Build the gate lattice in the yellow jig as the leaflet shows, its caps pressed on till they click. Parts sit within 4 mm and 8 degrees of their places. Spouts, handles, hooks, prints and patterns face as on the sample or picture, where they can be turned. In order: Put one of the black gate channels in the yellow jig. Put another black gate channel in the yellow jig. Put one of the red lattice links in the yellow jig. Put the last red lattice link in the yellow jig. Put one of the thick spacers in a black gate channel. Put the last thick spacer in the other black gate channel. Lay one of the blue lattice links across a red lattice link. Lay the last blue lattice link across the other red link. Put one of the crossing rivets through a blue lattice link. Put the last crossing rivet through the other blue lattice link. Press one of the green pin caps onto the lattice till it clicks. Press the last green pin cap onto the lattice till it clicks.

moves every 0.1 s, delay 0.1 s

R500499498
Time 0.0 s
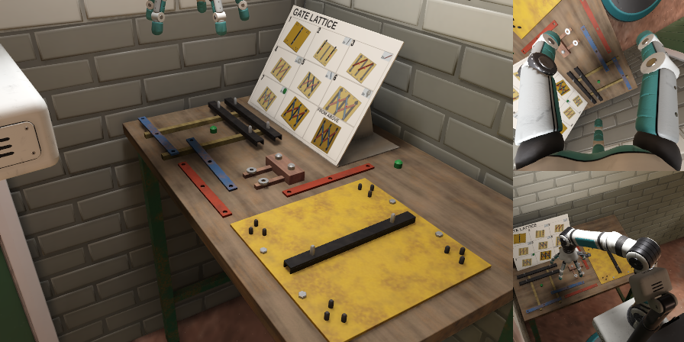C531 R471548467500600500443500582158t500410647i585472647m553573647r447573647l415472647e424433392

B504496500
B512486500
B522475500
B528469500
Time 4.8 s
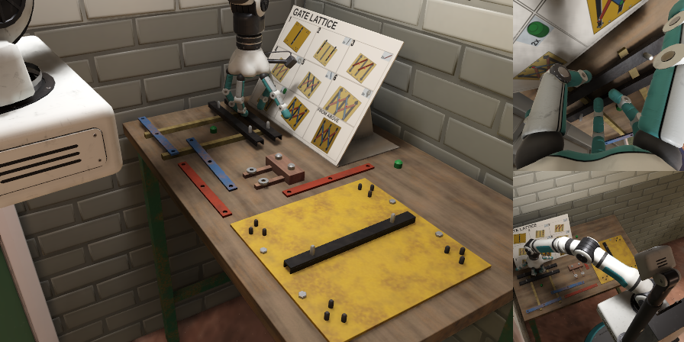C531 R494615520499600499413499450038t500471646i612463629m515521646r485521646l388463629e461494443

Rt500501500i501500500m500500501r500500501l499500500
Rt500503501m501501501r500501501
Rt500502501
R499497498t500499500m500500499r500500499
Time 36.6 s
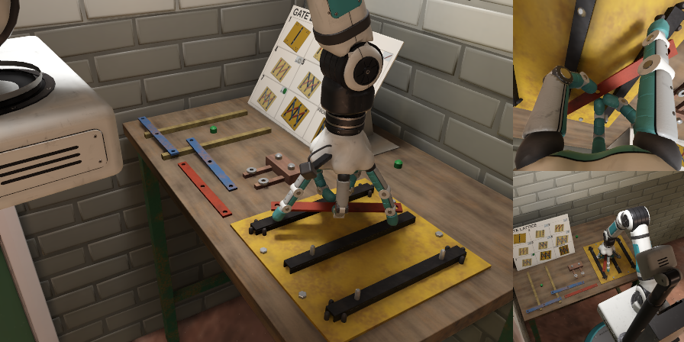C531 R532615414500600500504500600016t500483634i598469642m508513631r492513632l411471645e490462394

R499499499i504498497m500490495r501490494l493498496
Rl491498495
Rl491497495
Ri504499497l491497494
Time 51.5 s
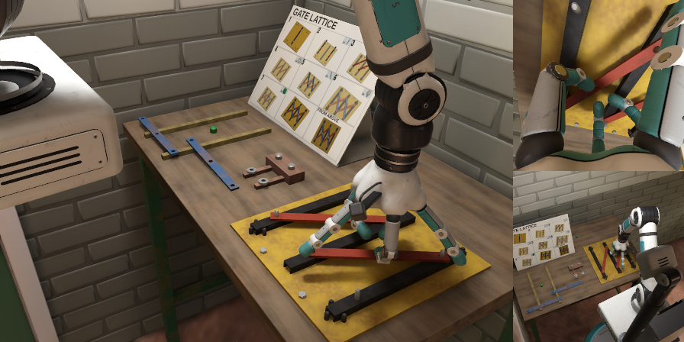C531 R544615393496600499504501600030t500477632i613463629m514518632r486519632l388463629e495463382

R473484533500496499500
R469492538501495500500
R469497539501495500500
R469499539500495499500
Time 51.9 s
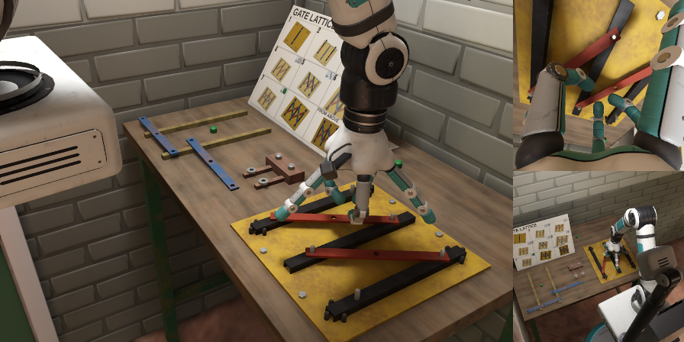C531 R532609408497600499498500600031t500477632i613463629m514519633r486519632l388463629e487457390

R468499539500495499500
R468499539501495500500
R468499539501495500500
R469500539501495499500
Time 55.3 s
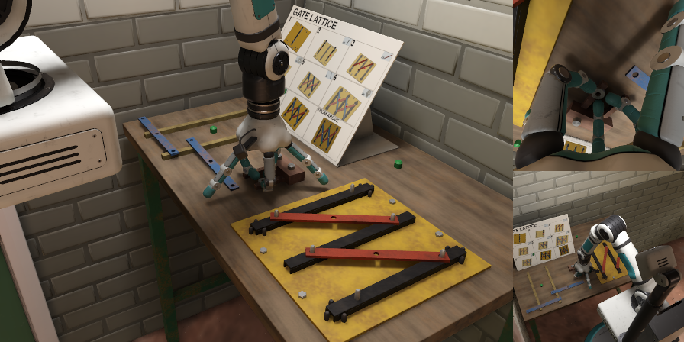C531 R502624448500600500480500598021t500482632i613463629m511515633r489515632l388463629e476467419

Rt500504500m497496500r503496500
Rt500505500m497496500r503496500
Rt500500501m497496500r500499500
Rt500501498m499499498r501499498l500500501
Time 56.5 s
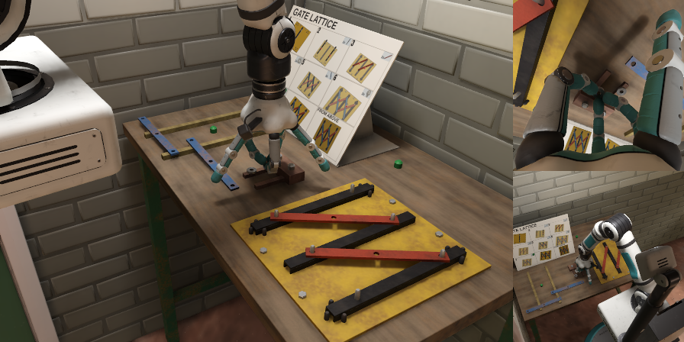C531 R508612446500600500483500599014t500485632i603467637m509512633r491512633l398467638e474459412

R545489486500510500500l507502504
R546496486500510500500l507502504
R546499486499510500500i496501502l507502504
R545501486499511499500i495501503l506502503
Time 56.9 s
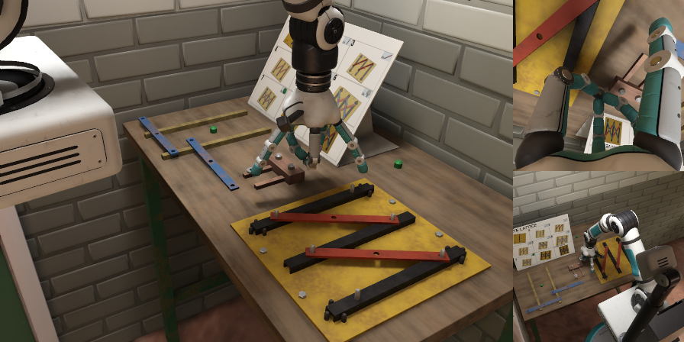C531 R525609441500600500496500600014t500485632i599468641m509512633r491512633l405469642e480460407

R544506486500511499500
R535511488500508500500i496501502l503501501
R521515492500505500500
R509513497
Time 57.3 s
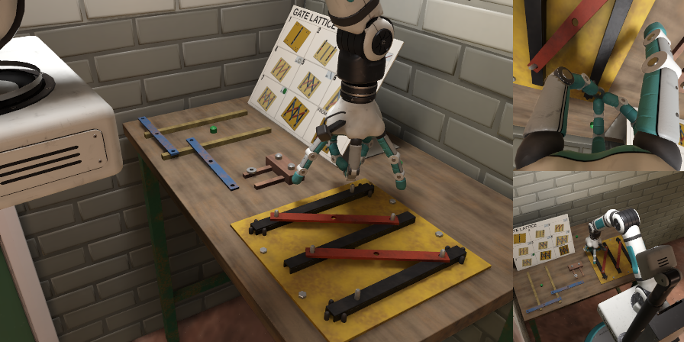C531 R543614436499600499510501599014t500485632i593470644m509512633r491512633l411471645e491470404

R502506499i498501501
hold
R499499499
Ri498501501
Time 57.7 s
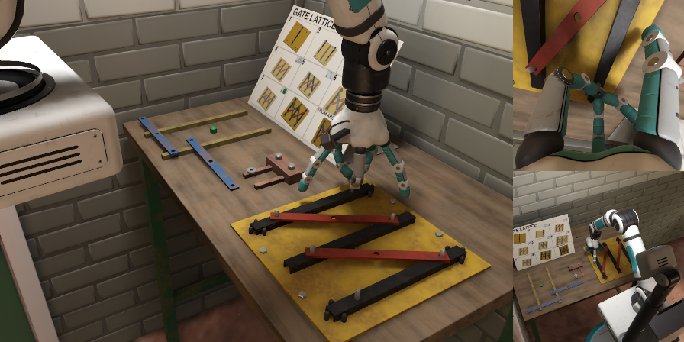C531 R543616436500600499511501599014t500485632i591470644m509512633r491512633l411471645e492471404

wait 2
R500501499
R500503500501501499500
R500507500
R500510499
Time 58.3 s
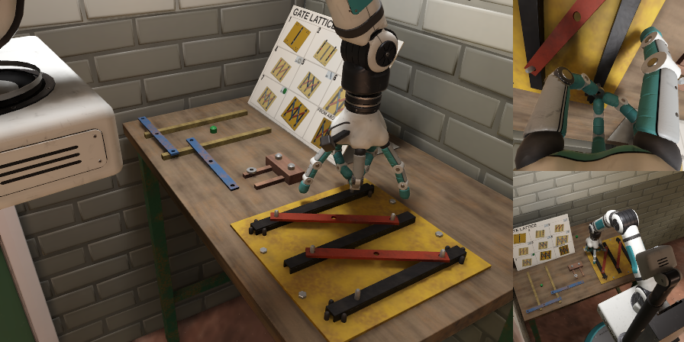C531 R543617436501600500511500599014t500485632i590471645m509512633r491512633l411471645e492472404

R500510499
R500508499
R499504499
hold
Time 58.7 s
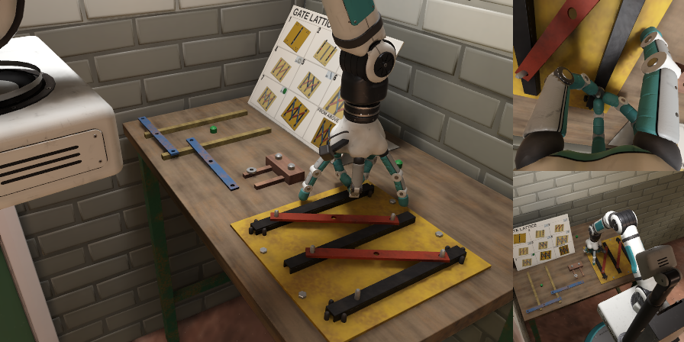C531 R543621436501600500512500599014t500485632i590471645m509512633r492512633l411471645e493475405

hold
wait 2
R500500499t500503498m499498498r501497498
R500501499t500500501m500499500r500499500
Rt500499500m500501500r500501500
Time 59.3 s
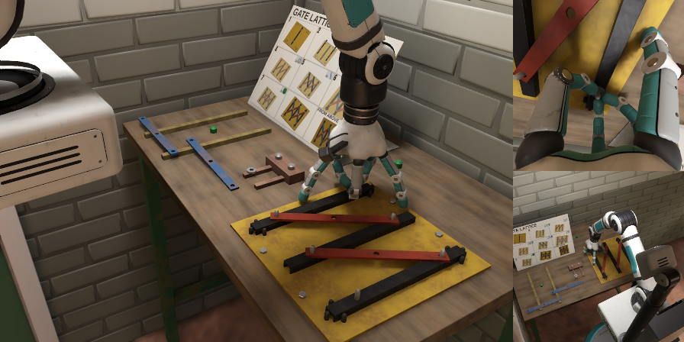C531 R543622436501600500511500599014t500485632i590471645m509512632r491512633l411471645e493475405

Rm501501500r499501500
Rt500498500m501502500r499502500
Rt500498500i501499499r498502500l498499499
Rt500494500i503499499m503505500r497505500l497499499
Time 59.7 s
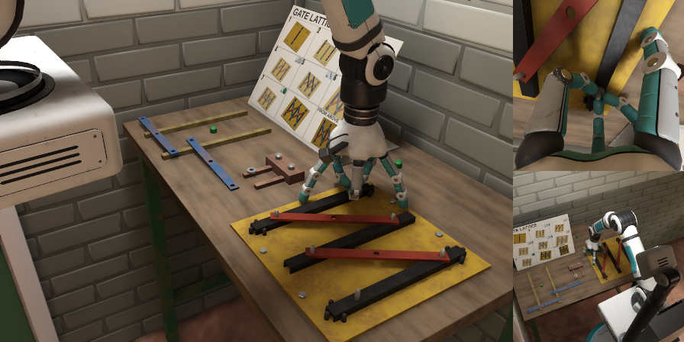C531 R543622436501600500512500599017t500484633i590471645m510513632r491513633l411471645e494475405

Ri513496493m503505500r496505500l487496493
Ri513496492m503504500l484495490
Rt500500501i512496492m501501500r499500500l485495490
R500494499t500499500i506498495m501501500r499501500l488496491
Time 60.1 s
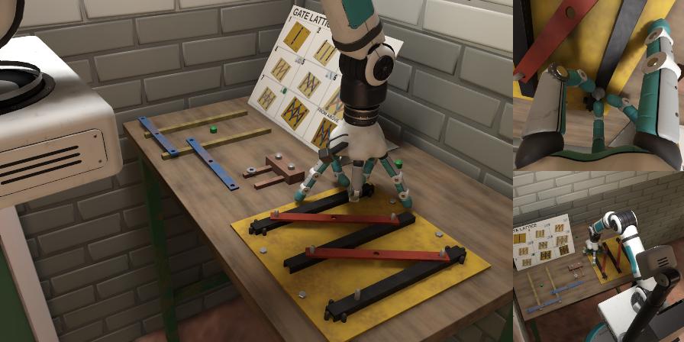C531 R543622436501600500512500599027t500478632i601468640m512517632r487518633l401468640e494475405

R499486499i506498495m501501500l492497493
R495479501500501500500i510497491
R489474504500503500500t500499500l497499497
R481476508500508500500i508497493
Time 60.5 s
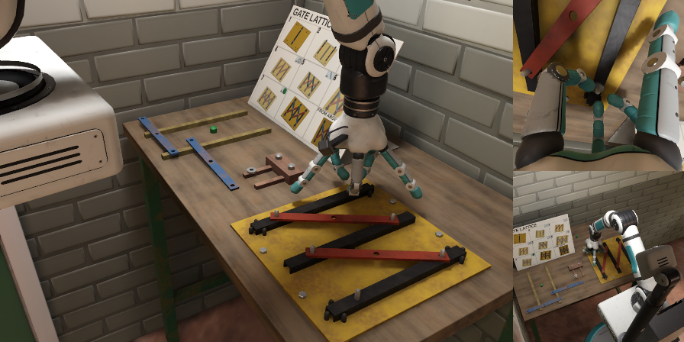C531 R543617437501600500512500599029t500478633i605466636m513518633r487518633l389464631e491471404

R475483511500513500500
R472491512500516501500
R471496512500517501500
R471498513500517500500
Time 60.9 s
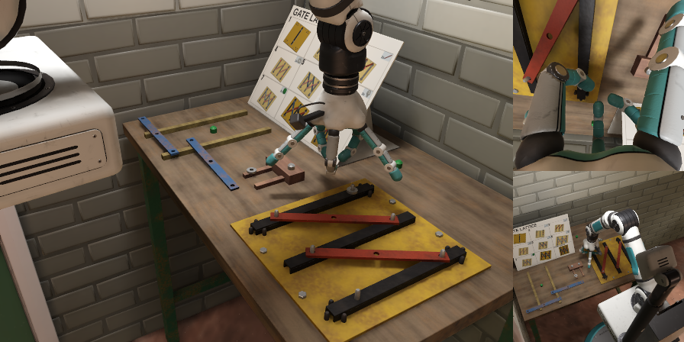C531 R533610441501600500529500596030t500477633i612464630m513518633r486519633l388463629e484464406

R471498513500517500500
R471498512500517500500
R471499512501517500500
R471500512501517500500
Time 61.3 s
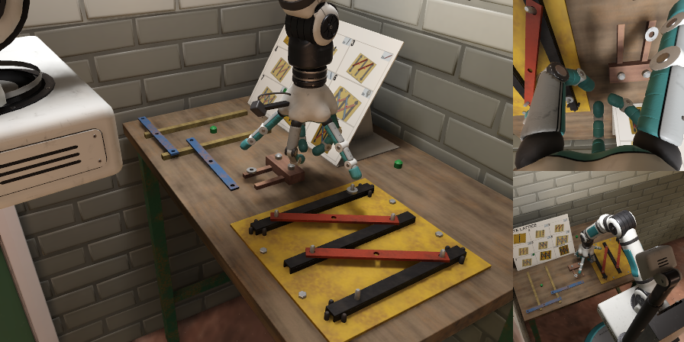C531 R519609448501600499555500583030t500477633i612463629m513518633r486519633l388463629e477460411

R471500513500517501500
R471500513500517501500
R472502512500517500500
R473506511501517500500
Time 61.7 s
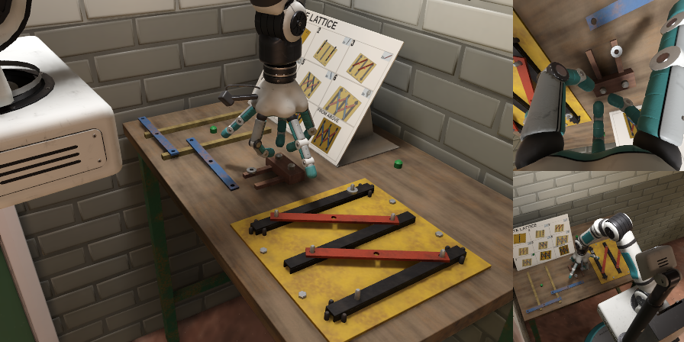C531 R507609453501600499573500568030t500477633i613463629m513518633r486519633l388463629e472459414

R474511511501517500500
R480516508500512500500
R488520504500505501500
R496516501
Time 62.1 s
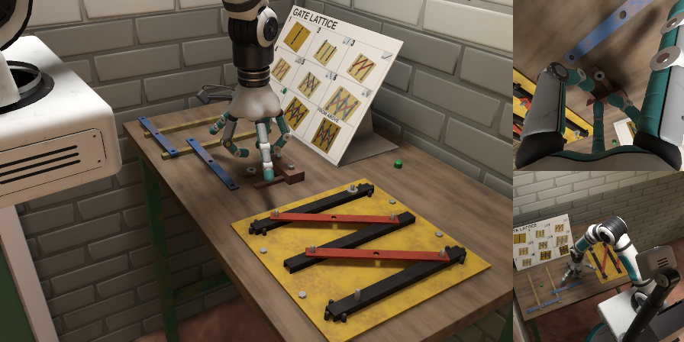C531 R497614458501600499587499550030t500477633i613463629m513518633r486519633l388463629e468461420

R499507499
hold
hold
R500500499
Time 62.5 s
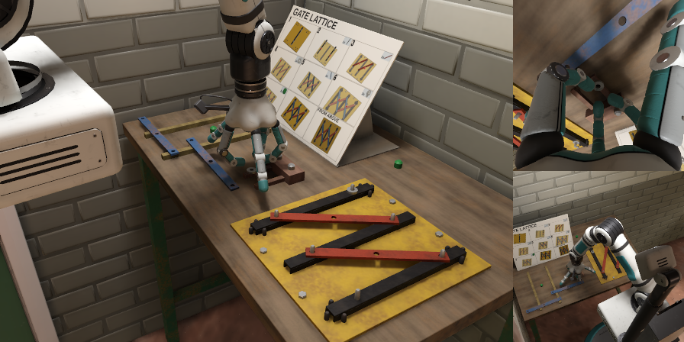C531 R496619459500600500587500549030t500477633i613463629m513518633r486519633l388463629e469465422

R500506499
R500511499
R500512499
R500508499
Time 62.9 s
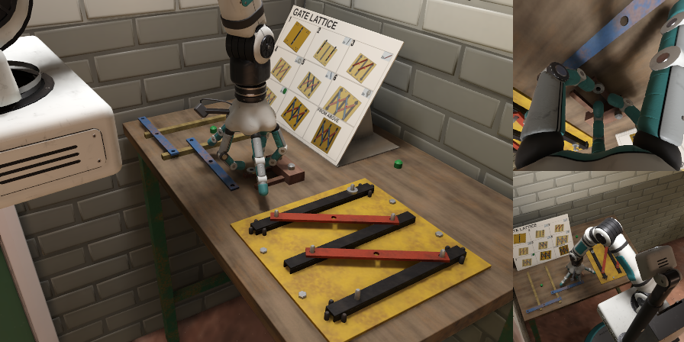C531 R496622459500600499587500549030t500477633i613463629m513518633r486519633l388463629e470468424

R500504498
R500500499
hold
hold
Rt500502500m499499500r501499500
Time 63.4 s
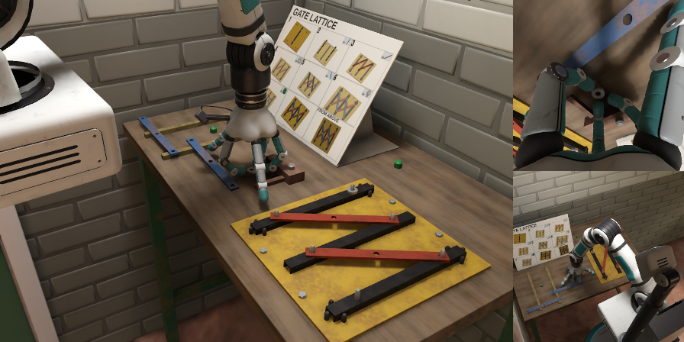C531 R496624459500600500587500549030t500477633i613463629m513518633r486519633l388463629e471469424

Rt500505500m497496500r503496500
hold
Rt500505500m497496500r503496500
Rt500505500m497496500r503496500
Rt500505500m497496500r503496500
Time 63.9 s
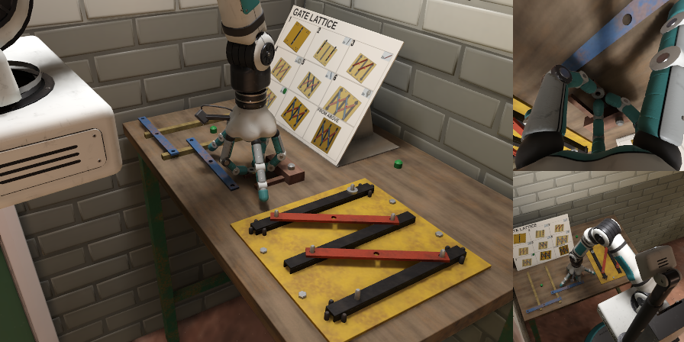C531 R496624459500600500587500549020t500483633i613463629m510515633r489515633l388463629e471469424

Rt500505500m497496500r503496500
Rt500501499m500499499r501499499
Rt500503497i499500501m499498497r502497497l502501502
Rt500503496i497501503m498498497r502497496l504501504
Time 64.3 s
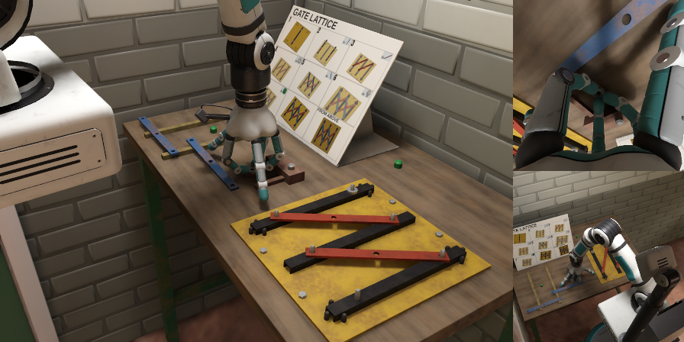C531 R496624459500600500587500549015t500485634i613463629m509512634r491513634l388463629e471468424

R500499499t500504497i495502504l505502505
R500494498i494502506m498497498r502496497l506502505
R500486498t500505497i494502505m497497498l506502505
R502475494501500500500t500505496i494502505m497496497r503495496l506502505
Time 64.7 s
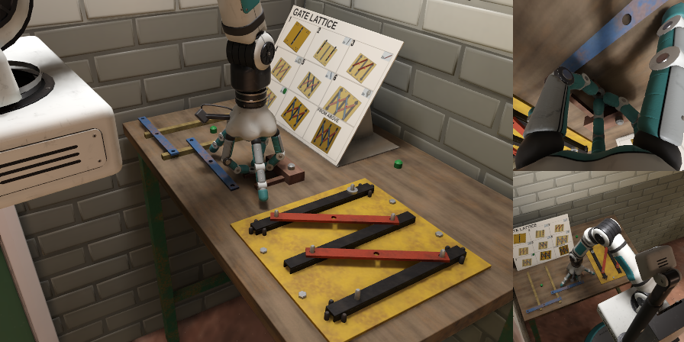C531 R496623459500600500587500549015t500485633i608465634m509512632r491513633l392465633e471468424

R504468487501499500500i494502505l506502505
R510471473500498500500i494502504l506502504
R516479460500496500500
R520489452500495500500
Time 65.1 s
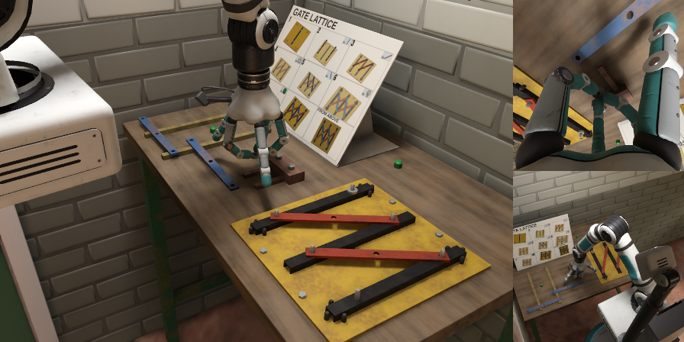C531 R498612453500600500586499551015t500485633i601467639m509512632r491513633l399467639e469458416

R521495450500495500500i496501502l504501502
R520498450499495500500i495502503l506502503
R520499449499495500500
R520500449500495499500i495502503l505502503
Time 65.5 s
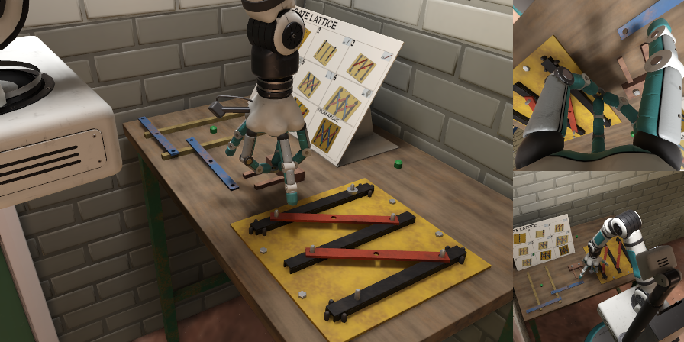C531 R508609429500600500582500558015t500485633i596469642m509512632r491513633l405469642e476453401

R520500450500495499500l505502502
R520499450499495500500
R521499450499495500500
R520500450499495500500
